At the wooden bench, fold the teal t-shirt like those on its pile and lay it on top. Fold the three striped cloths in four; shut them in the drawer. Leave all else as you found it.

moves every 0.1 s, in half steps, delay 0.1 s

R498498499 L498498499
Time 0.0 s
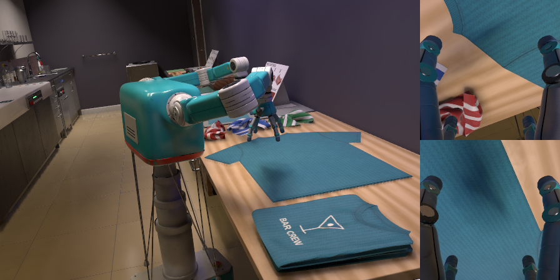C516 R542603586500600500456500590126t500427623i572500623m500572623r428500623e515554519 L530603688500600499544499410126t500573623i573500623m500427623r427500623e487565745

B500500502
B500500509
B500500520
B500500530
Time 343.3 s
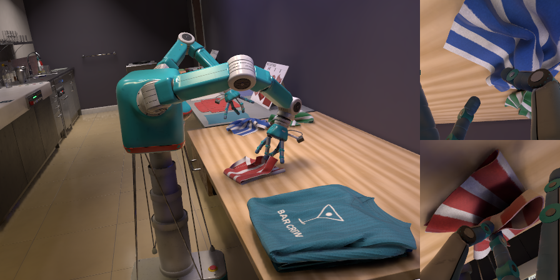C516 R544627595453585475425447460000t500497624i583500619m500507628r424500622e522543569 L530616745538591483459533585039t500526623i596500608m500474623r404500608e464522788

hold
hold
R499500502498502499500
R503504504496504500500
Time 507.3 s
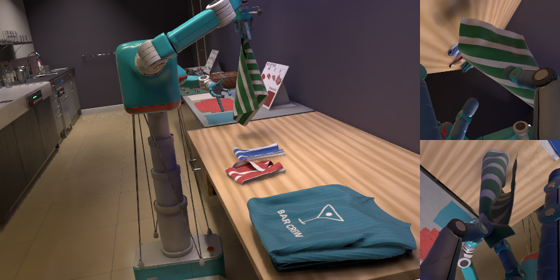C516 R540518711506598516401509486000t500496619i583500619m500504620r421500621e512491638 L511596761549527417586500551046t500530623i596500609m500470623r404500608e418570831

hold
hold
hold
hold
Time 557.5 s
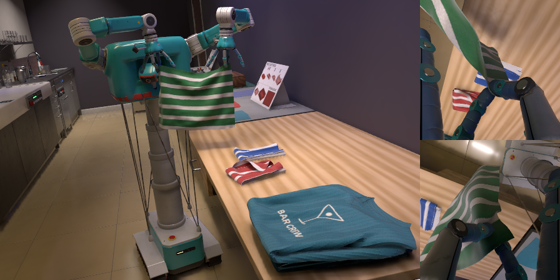C516 R439544695510599498519500598000t500496619i583500619m500504620r421500621e371494659 L517548680492600502519500598000t500508621i583500619m500498617r424500622e544500748

B514468599
B512471592
B511474586
B509477577
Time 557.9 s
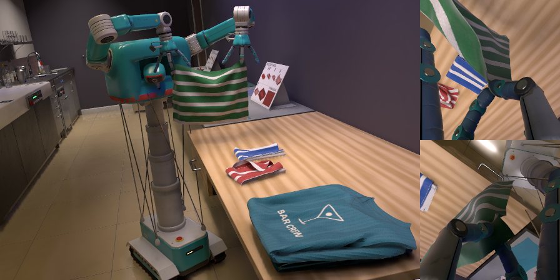C516 R455544695510599500497500600000t500496619i583500619m500504620r421500621e396494646 L535548697491600500498500600000t500508621i583500619m500498617r424500622e546500770

B506479566
L499496502 B503481546
R497496501 B501483524
L496496498e496490498
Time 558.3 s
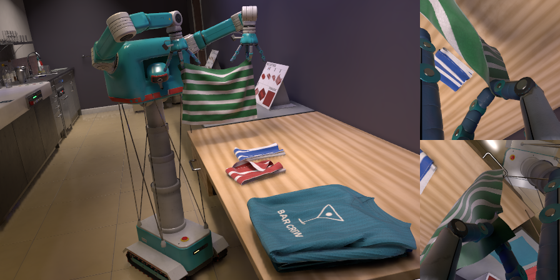C516 R465544699510599502482500598000t500496619i583500619m500504620r421500621e414494641 L544548713491600499482500598000t500508621i583500619m500498617r424500622e543500786

L496496498e496492498
hold
hold
R500498500500502500500
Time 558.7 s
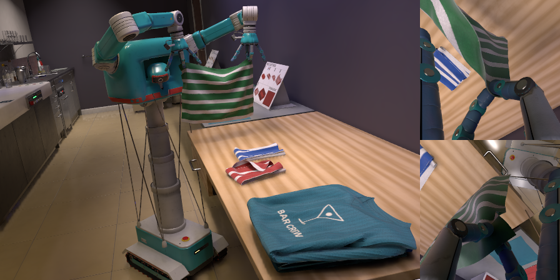C516 R466544700510599502480500598000t500496619i583500619m500504620r421500621e416494640 L544548715491600498480500598000t500508621i583500619m500498617r424500622e542499788

hold
hold
hold
B500500500
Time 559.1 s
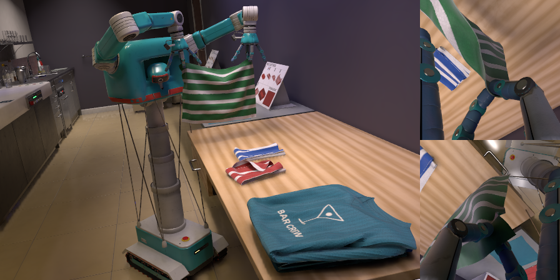C516 R466544699510599502481500598000t500496619i583500619m500504620r421500621e416494640 L544548715491600499480500598000t500508621i583500619m500498617r424500622e542499788

hold
hold
hold
hold
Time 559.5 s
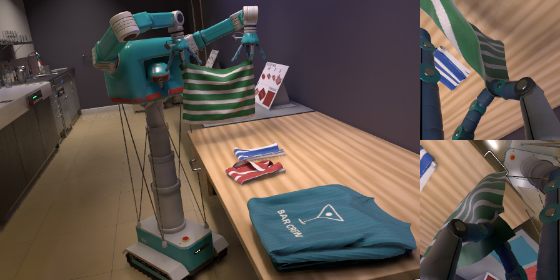C516 R466544699510599502481500598000t500496619i583500619m500504620r421500621e416494640 L545548714491600499480500598000t500508621i583500619m500498617r424500622e542499788

hold
hold
hold
hold
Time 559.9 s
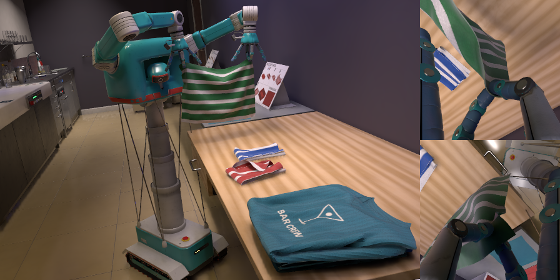C516 R466544699510599502481500598000t500496619i583500619m500504620r421500621e416494640 L544548715491600499480500598000t500508621i583500619m500498617r424500622e542499788

hold
hold
hold
hold
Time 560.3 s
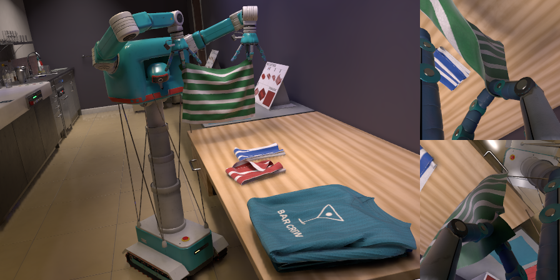C516 R466544699510599502481500598000t500496619i583500619m500504620r421500621e416494640 L544548715491600499480500598000t500508621i583500619m500498617r424500622e542499788

hold
hold
hold
hold
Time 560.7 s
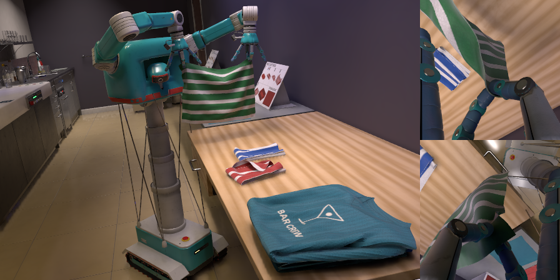C516 R466544699510599502481500598000t500496619i583500619m500504620r421500621e416494640 L544548715491600499480500598000t500508621i583500619m500498617r424500622e542499788

hold
hold
R497506505498500499500 L500502504498500499500
R497514510494500499500 L500508509494500499500
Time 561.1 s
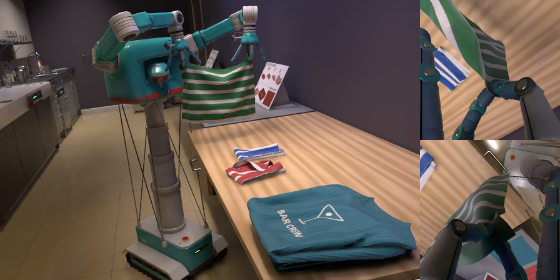C516 R466544699510599502481500598000t500496619i583500619m500504620r421500621e416494640 L544548715491600499480500598000t500508621i583500619m500498617r424500622e542499788

R497522514489500499500 L500516513489500499500
R496528516488502498500 L501520514488500498500
R495534518488502498500 L501524514488500498500
R495538513486500497500 L502526513486500497500
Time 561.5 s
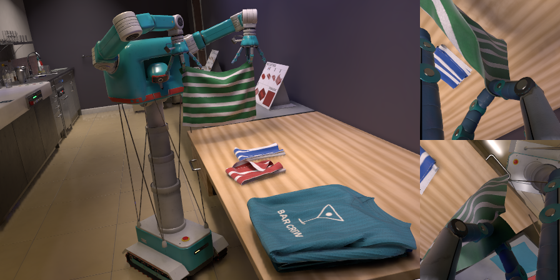C516 R466549702511599495481506598000t500496619i583500619m500504620r421500621e419494643 L545552717493599492481506598000t500508621i583500619m500498617r424500622e543501793

R496540512484500496500 L503530511484500496500
R497538510484502496500 L502530510483500498500
R498538508484502496500 L501530507483500498500
R497540505484502496500 L502532505483500498500
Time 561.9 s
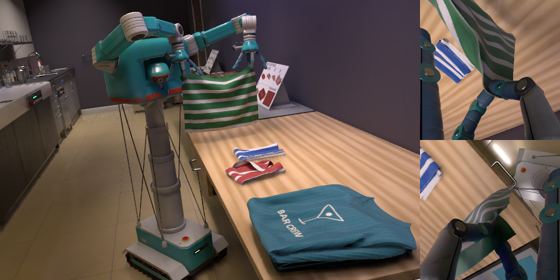C516 R465558704513598484483518597000t500496619i583500619m500504620r421500621e425495647 L546558718495598481481518597000t500508621i583500619m500498617r424500622e544504802

R498540504483500498500 L503534504484500496500
R499538502486500497500 L501534503486500497500
R501536494492502498500 L501534494
R499534484e504514497 L499532484
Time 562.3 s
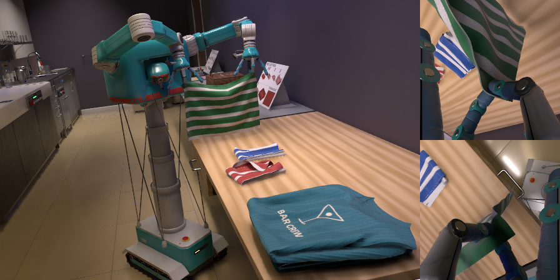C516 R465567704515595473484530594000t500496619i583500619m500504620r421500621e431497653 L546566719497595470482529594000t500508621i583500619m500498617r424500622e545509808

R501532476 L502532474498498499500
R503528472 L505530473
R503528472 L505526473e503510468
R503526472 L504524471
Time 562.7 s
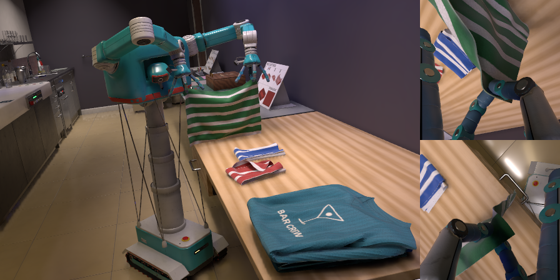C516 R466575699515595472484530594000t500496619i583500619m500504620r421500621e431501651 L547574714498595468481531593000t500508621i583500619m500498617r424500622e546512803

R502524470 L503524468
R502522470 L503524468
R505522469 L505522469
R503520468 L506520467
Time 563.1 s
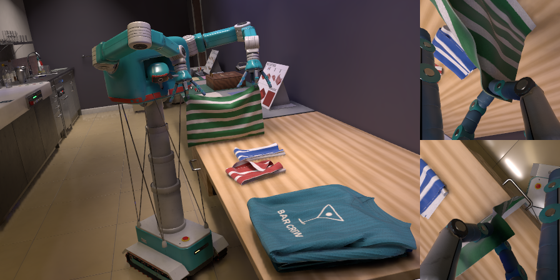C516 R467581692515595472484530594000t500496619i583500619m500504620r421500621e428505646 L548580707498595468481531593000t500508621i583500619m500498617r424500622e546515796

R503520468 L504520466
R503520468 L504518466
R503518468 L504518466
R503518468 L505518464
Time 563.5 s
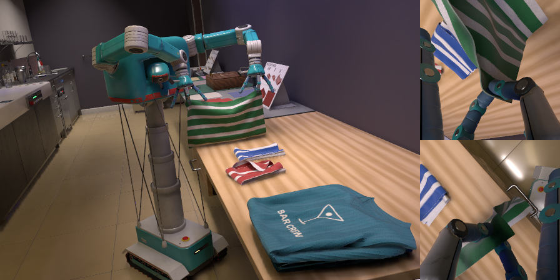C516 R469586685515595472484530594000t500496619i583500619m500504620r421500621e425508642 L550585699498595468481531593000t500508621i583500619m500498617r424500622e546519788

R504520466498500499500 L504520466
R504520466 L506520467498500499500
R505518469497500501500 L506520467496500498500
R504518471496500500500 L504518466496500498500
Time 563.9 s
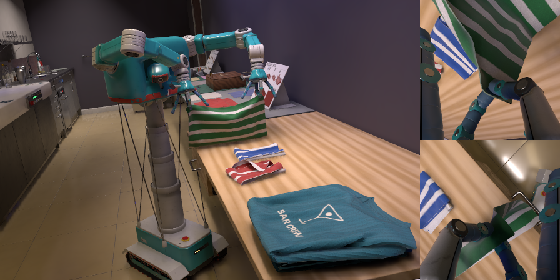C516 R470590677515595471485531594000t500496619i583500619m500504620r421500621e422511639 L551590692498595468481531593000t500508621i583500619m500498617r424500622e545524780

R503520468 L504520466496500500500
R502520467496500498500 L506520467496500500500
R504518466496500500500 L506520467496500498500
R505518469496500500500 L504518466495500497500
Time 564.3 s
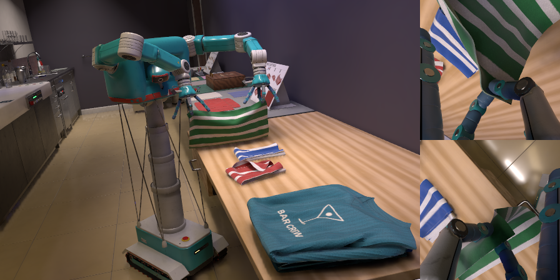C516 R471595670516594469485534593000t500496619i583500619m500504620r421500621e420514636 L553595684498594466481533592000t500508621i583500619m500498617r424500622e543528773

R503518468496500498500 L504518466
R503518468496500498500 L507518465496498498500e482514466
R504516466496500500500 L505518464496498500500
R504516466496500500500 L505516464494500499500
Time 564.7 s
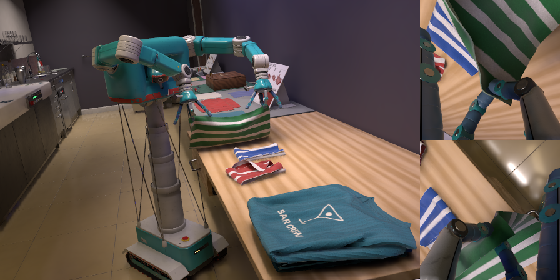C516 R473600662516593466485536592000t500496619i583500619m500504620r421500621e418517635 L554600676499593463481536591000t500508621i583500619m500498617r424500622e539532765

R505516464494500499500 L505516464495500497500
R505514464494500499500 L505514464495500497500
R505514464495500497500 L506514463494500499500
R503514468494502499500 L507514465494500499500
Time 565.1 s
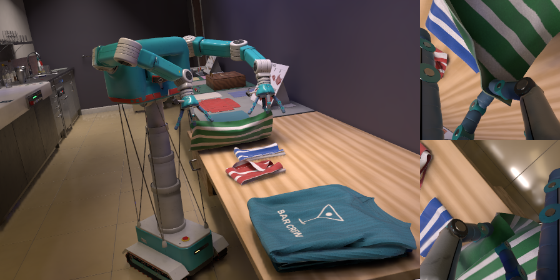C516 R474604654516591463485540591000t500496619i583500619m500504620r421500621e417519633 L556604668499592460482539590000t500508621i583500619m500498617r424500622e534537757

R501512480491500500500 L502514479490498497500
R500510496488500498500e517502511 L499512497488498496500
R497506519488500498500 L498508521488500498500
R494500533490500497500 L494502537489500499500
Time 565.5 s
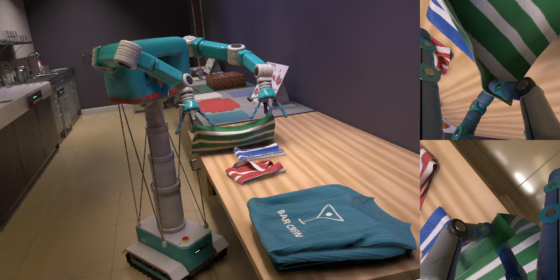C516 R475607649517589457486546588000t500496619i583500619m500504620r421500621e418521634 L556608663501589454482545587000t500508621i583500619m500498617r424500622e531541754

R493500539490500497500 L490502545490498497500
R492502541489502499500 L490502545490500497500e533486558
R492504541491502500500 L490504545491500500500
R493506539492500498500 L491508543491500500500
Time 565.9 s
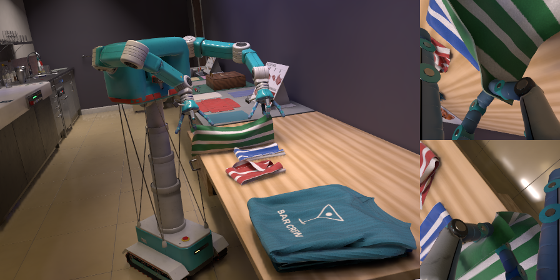C516 R474608657518585450487552584000t500496619i583500619m500504620r421500621e423522638 L555609671503585447483552584000t500508621i583500619m500498617r424500622e539540767

R491510538492500498500 L491512543491500500500
R492512537491500500500 L492512541492500498500
R493512535491500500500 L491514538492500498500
R494512528492500498500 L492512532494500499500
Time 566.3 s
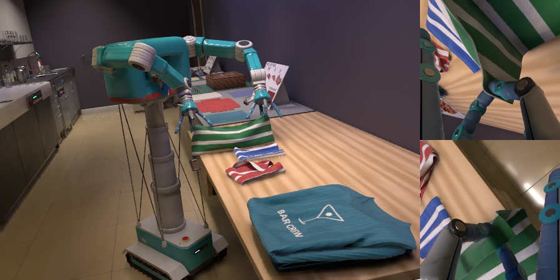C516 R472610664519582446488557581000t500496619i583500619m500504620r421500621e429526644 L554611679503582442483557580000t500508620i583500619m500498617r424500622e543540778

R495510522494500499500 L495508522494500499500
R497506514 L496506516496500500500
R498502508498500499500
R498498504
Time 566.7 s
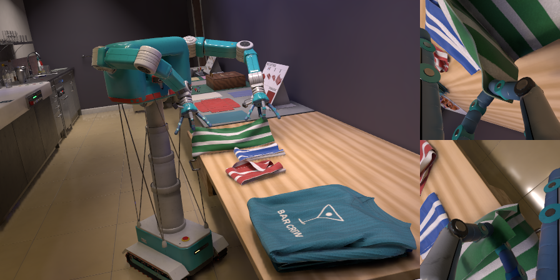C516 R471613669519579442488561578000t500496619i583500619m500504620r421500621e433529648 L552614685504579438483561577000t500508620i583500619m500498617r424500622e545541784

hold
hold
hold
hold
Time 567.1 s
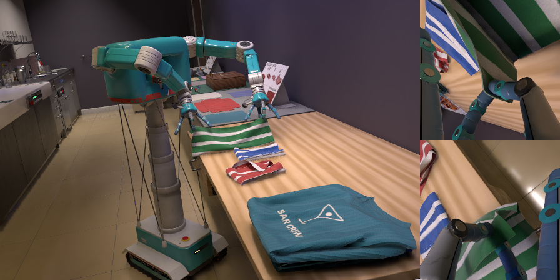C516 R471613670519579441488561578000t500496619i583500619m500504620r421500621e433530648 L552615685504579438483561577000t500508620i583500619m500498617r424500622e545541784

hold
hold
R497500505 L499500506
R497504510 L498506512498500499500
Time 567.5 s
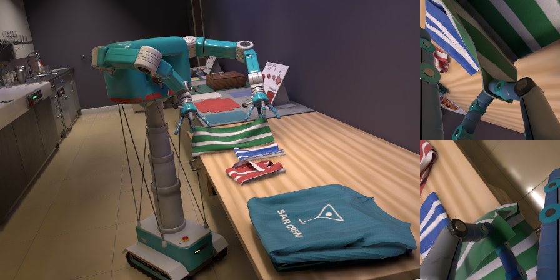C516 R471613670519579441488561578000t500496619i583500619m500504620r421500621e433530648 L552615685504579438483561577000t500508620i583500619m500498617r424500622e545541784

R497508514497500501500 L500510518
R495510518 L500512522498500499500
R494514520498500499500 L500512522
R497514519496500498500 L499514524496500500500
